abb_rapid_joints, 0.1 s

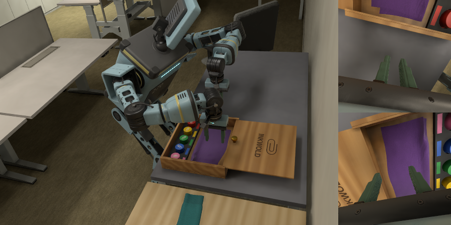R joints 130 40 -87 85 94 -97 -62, 591 -251 118, -1 0 -100, -96 -29 1, 58. L joints 142 16 -100 104 -75 82 11, 454 16 113, 1 0 -100, -96 -28 -1, 20. Torso joints 287. Base. Camera 1150 -1135 1017, -55 61 -57, 79 59 -13
T_ROB_R: MoveAbsJ [130.0,40.4,-87.5,84.8,94.2,-96.7,-62.2], vmax, fine, tool0;
T_ROB_R: g_MoveTo 58.1;
T_ROB_L: MoveAbsJ [142.2,16.3,-99.5,103.8,-74.9,82.0,11.4], vmax, fine, tool0;
T_ROB_L: g_MoveTo 20.5;
Set_torso [287.3];
Set_base [0.0,0.0,0.0];

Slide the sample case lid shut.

T_ROB_R: MoveAbsJ [130.4,32.0,-88.4,76.0,94.1,-95.8,-62.6], vmax, fine, tool0;
T_ROB_L: MoveAbsJ [143.2,22.2,-100.8,107.7,-74.9,82.0,9.1], vmax, fine, tool0;
Set_base [-0.1,0.1,0.0];
